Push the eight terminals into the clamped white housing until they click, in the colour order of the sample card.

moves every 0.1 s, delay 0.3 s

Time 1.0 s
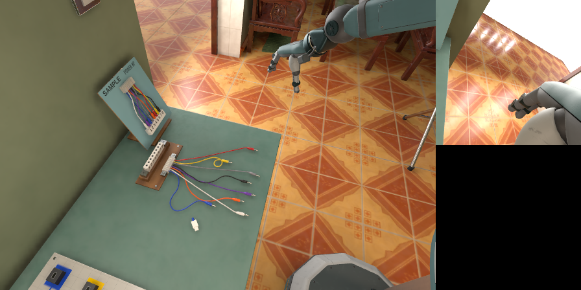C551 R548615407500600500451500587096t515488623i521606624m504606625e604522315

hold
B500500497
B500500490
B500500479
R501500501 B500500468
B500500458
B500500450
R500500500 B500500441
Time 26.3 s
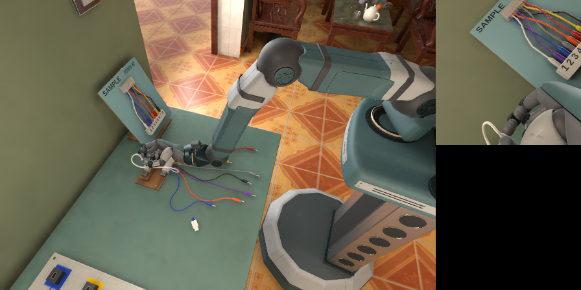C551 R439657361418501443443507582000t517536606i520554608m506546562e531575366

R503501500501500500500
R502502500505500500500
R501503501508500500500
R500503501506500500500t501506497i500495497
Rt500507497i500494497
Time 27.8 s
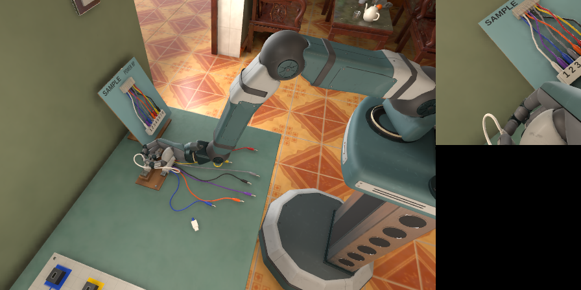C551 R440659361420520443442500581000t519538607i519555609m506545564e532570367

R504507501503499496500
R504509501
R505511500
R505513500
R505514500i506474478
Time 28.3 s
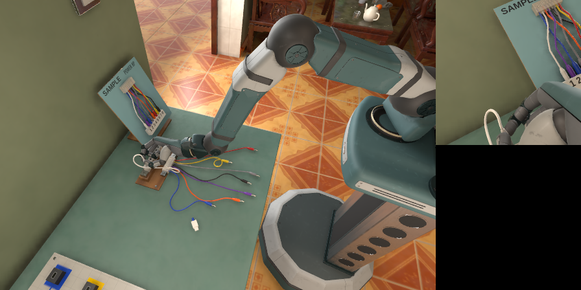C551 R440660361426539445439497579000t521539607i519555609m506545563e534564367

hold
hold
R505511499
hold
hold
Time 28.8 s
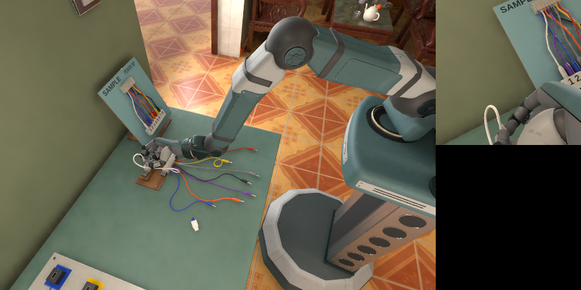C551 R440662361426539445439496579000t525540606i519555609m506545563e534565367

R504512499
R505513499
hold
R505514499
hold
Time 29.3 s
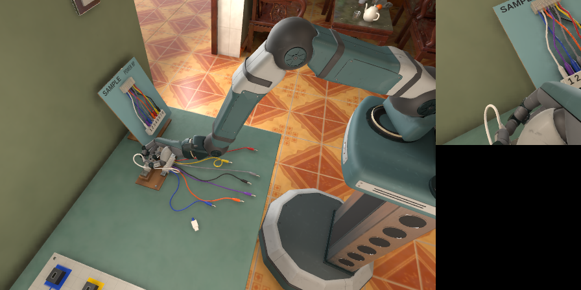C551 R440662361426539445439496579000t525540606i519555610m506545563e534565367

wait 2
R503506499t496521483i505476480m500500501
R500501499t495511492i503486489m500499505
R500499499t493498498i500500496m500500506
R500498500500500499500t494493500i499505498m500498508
R500496500503499499500t493493501i499506499m500500503
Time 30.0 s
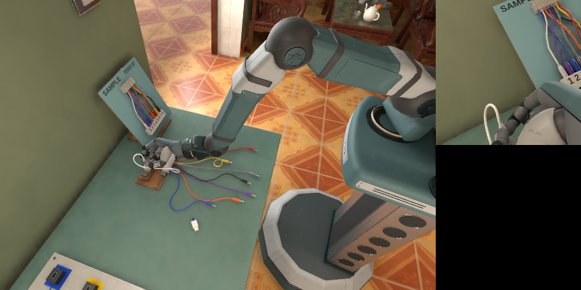C551 R441662361427540445439496579000t526540606i519555610m506544563e534565367

R499492500506498499500t495494501m500499504
R499492499505498499500t498498501i500502500m500500502
R499494499m500500502
Rt501501500i500499500m500501502
hold
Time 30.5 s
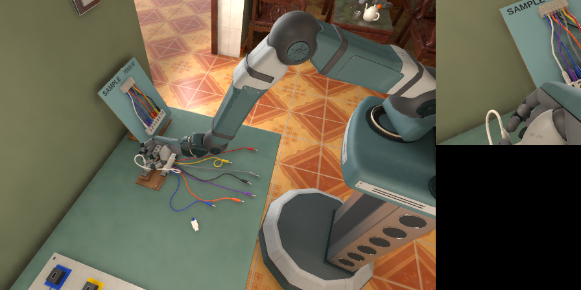C551 R440660361429544446437493578005t517532606i518562608m506543572e535562367

hold
Rt500504500i500495500
Ri501495500
Ri501495500
Rt500502500i501495500
Ri500495500
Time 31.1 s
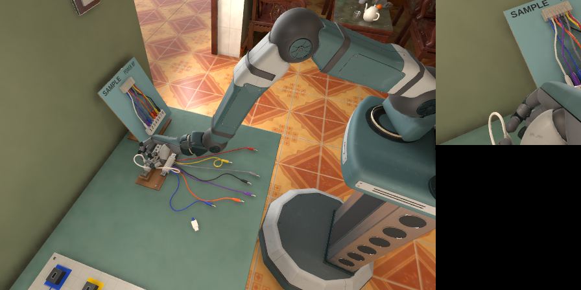C551 R440659361429545446437493577003t518534606i518560608m507543574e535561367

Rt500502498i500496498
Rt502513491i503486490m500500497
Rt503523484i505479483
Rt504525482i506477481m500500497
Rm500500497
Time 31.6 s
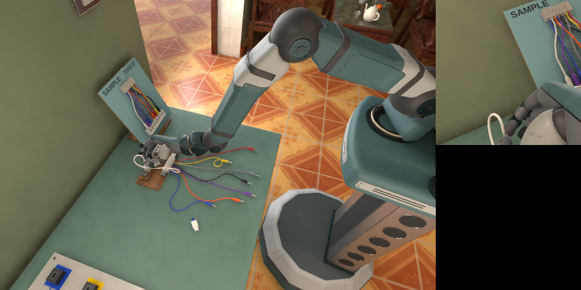C551 R440659361429545446437493577000t517536607i519554609m507544574e535561367

Ri505478482m500500497
Rm500500497
Rt503524483m500500497
R500501500
R500503500m500500497
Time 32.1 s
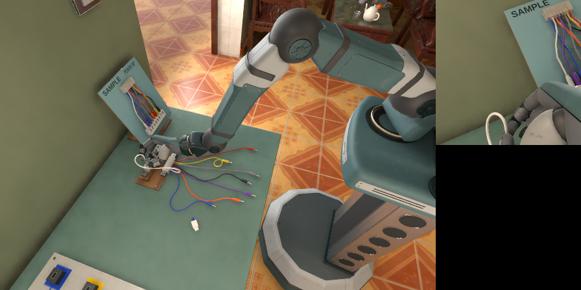C551 R440659361429545446437493577000t518539605i519552607m507544569e535561366

R499506500
R500508500
R500510500m500501498
R500511500
R500512500
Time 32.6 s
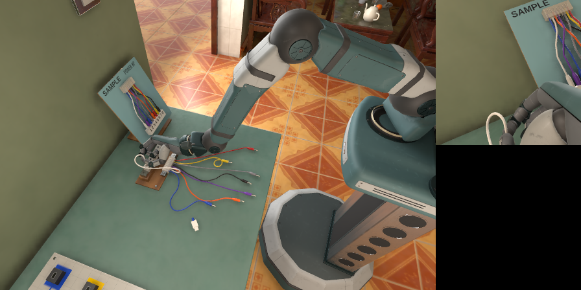C551 R440659361429545446437493577000t518539605i519552607m507544565e535561366

R501513500
R501513500
R501510500500500499500
hold
hold
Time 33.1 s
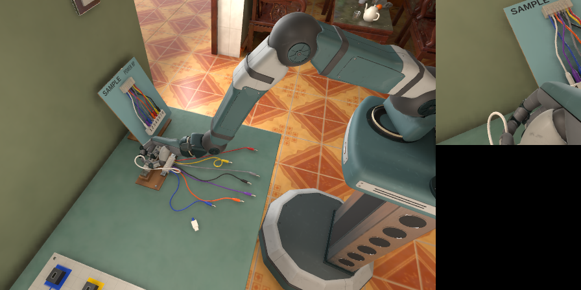C551 R440660360429545446437493577000t519539605i519552607m507545563e534563366

R501505500
R500502500
R500500500
R500498500
hold
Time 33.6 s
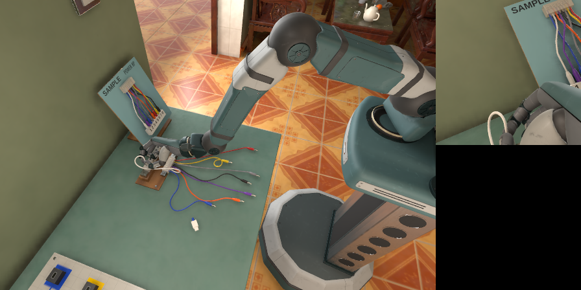C551 R440661360429545446437493577000t519539605i519552607m507545563e534563366

hold
Rt503523484
Rt502516490i503485488m500500502
R500500500t500502498i500501497m500499507
Rt499491502i498512500
Rt499489501i498514500m499500506
Rt499489502i498513501m499501504
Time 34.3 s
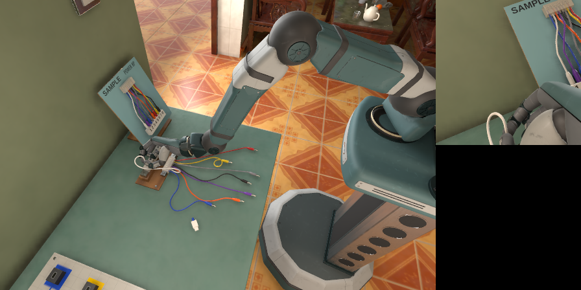C551 R440660360429546446437493577000t518539605i519552607m507545563e535562366

Rt500495501i499505501m500500502
R500500499t500499500i500500501m500500502
Rt500501500i500498500
Rm500500502
R500499500
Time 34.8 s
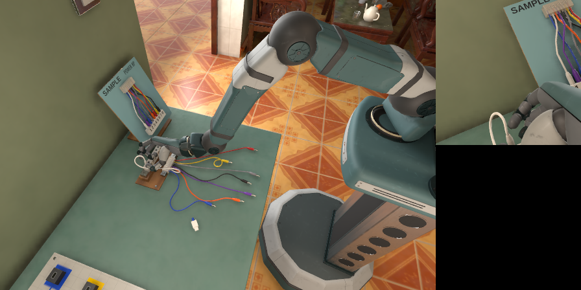C551 R440660360429545446437493577014t517527607i517567608m506544572e535562366

R502497501
R504494503
R508491507500501500500
R511488510500502500500
R513482511499502498500
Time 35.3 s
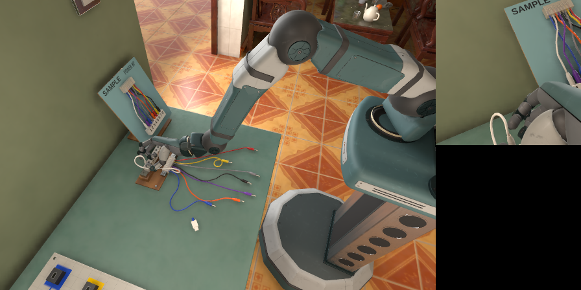C551 R440659360429545446437493577012t517528607i517566608m506544574e535562366

R513478511497503495500
R513478508495503492500
R514482505494503489500
R516488501493503487500
R518493497491504486500
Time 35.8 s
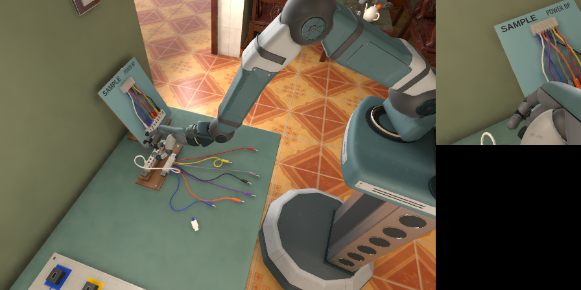C551 R445652365429547448439497579012t517528607i517566608m506544574e539552368

R521496494490505485500
R523497492489505484500
R523498491490506484500
R523498490490506484500
R524498490490507483500
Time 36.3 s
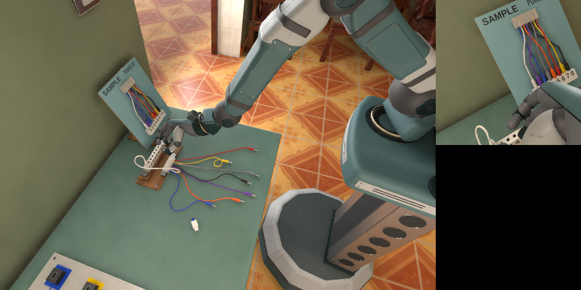C551 R456647364437554444448524582012t517528607i517566608m506544574e548539368

R524498490491507483500
R524499490492508483500
R523499490493508484500
R523499490493508483500
R524500490494508483500
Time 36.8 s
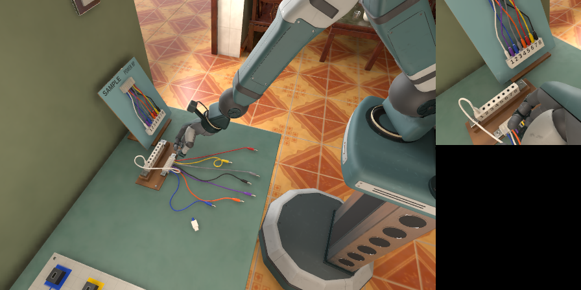C551 R467646360445560442467549581012t517528607i517566608m506544574e557529365

R524501491495509483500
R524503491496509483500
R524504490497509482500
R524504490498509482500
R525505490499510483500
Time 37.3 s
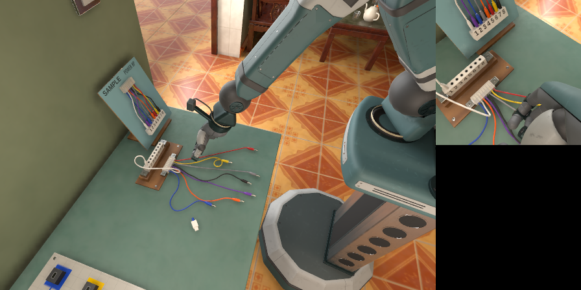C551 R481646354456568442500565576012t517528607i517566608m506544574e563525363

R525507490500510483500
R525508491501509482500
R524508491502509482500
R524509491503509483500
R524510491504509483500
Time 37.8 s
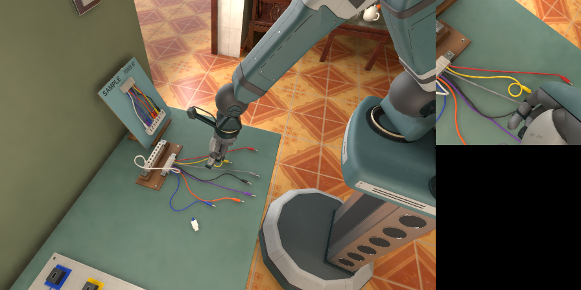C551 R494650349468578446533562571012t517528607i517566608m506544574e563524360

R523511491505509483500
R522512492506509483500
R521512492507509483500
R520512493508508484500
R518512494508507485500
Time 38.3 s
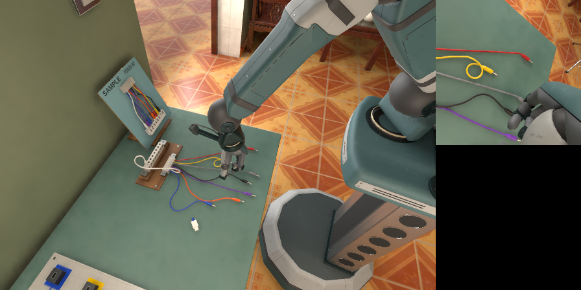C551 R506654345484587454559546566012t517528607i517566608m506544574e559528356

R516513495508507486500
R513514496508506488500
R511514496508505489500
R508512497507504491500
R507511498506503493500
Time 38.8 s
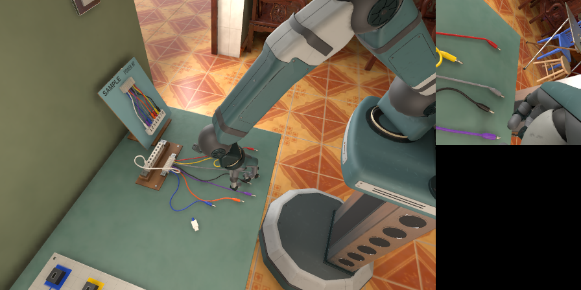C551 R517661341503594467577518561012t517528607i517566608m506544574e551537350

R506509498504502495500
R504507499503502496500
R502503500
R501501500501500499500
hold
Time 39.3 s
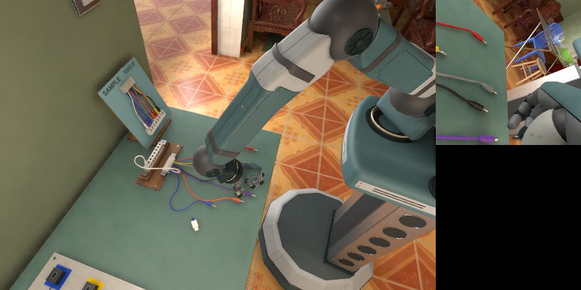C551 R522667340516596477583499556012t517528607i517566608m506544574e545546346

R500500500500500500500
R500501501
R499507501
R499513501
R499516501
R500515501
